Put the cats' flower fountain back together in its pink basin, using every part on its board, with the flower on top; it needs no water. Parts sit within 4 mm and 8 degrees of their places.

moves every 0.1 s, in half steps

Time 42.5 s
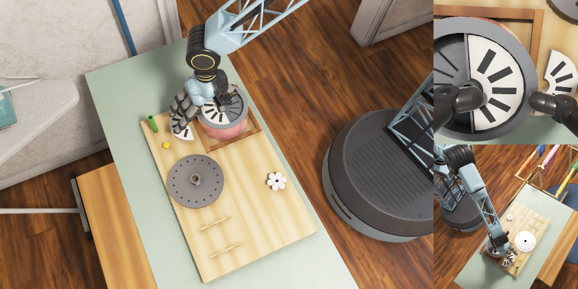C565 R489743394500600500408500461047t500464661i530612667m500534661r470605670e576595393

Rt500496501
hold
R503504501t500497500
Rt500498499
Rt500499498
Rt500499498
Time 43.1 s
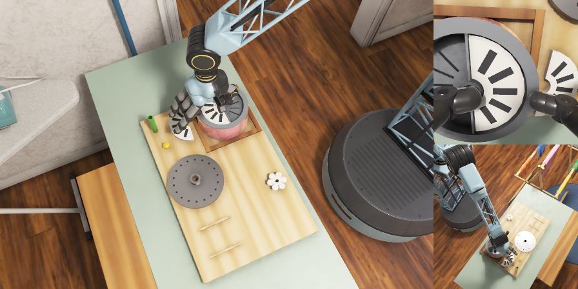C565 R489743394500600500408500461050t500462659i530613667m500535661r470607670e576595393

R500490500t500498500m500501501
R500470500t500498502
R491458501503508501500t500500503i500506495m500501501r500507495
R476460503507522503500t500501502i500509493r500512492
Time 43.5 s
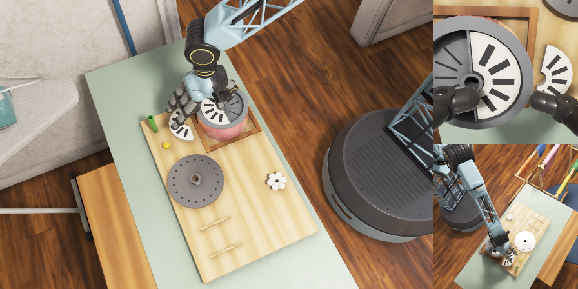C565 R488736394499600501406499465052t500460661i530614666m500536662r470610668e577593392

R458472505511538503500t500502500i500509492r500513491
R444484504514550500500i500509493r500510492
R438498506516556499500i500505496r500506495
R436510507518558498500i500505496
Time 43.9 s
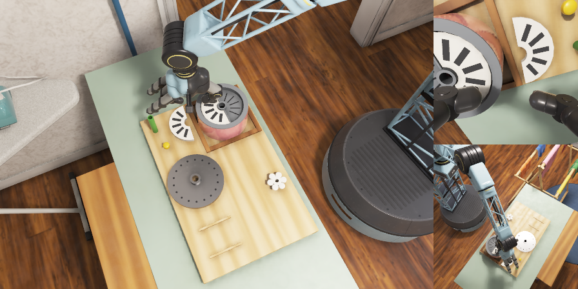C565 R476734396502599512400501503051t500462660i530622659m500536662r470624658e574601382

R440520507517556497500i500503497r500502498
R447532505516552495500e456610501
R457540506516548495500i500502498e457612525
R466544510513544494500i500504496
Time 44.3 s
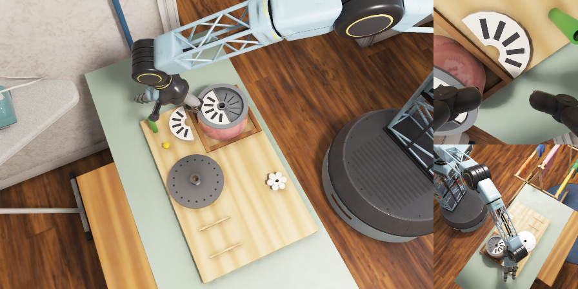C565 R465741398513597521409503542051t500462660i530622660m500536662r470624657e564625381

R476544503508536495500
R488540503505524497500
R494532506502512499500
R498518504
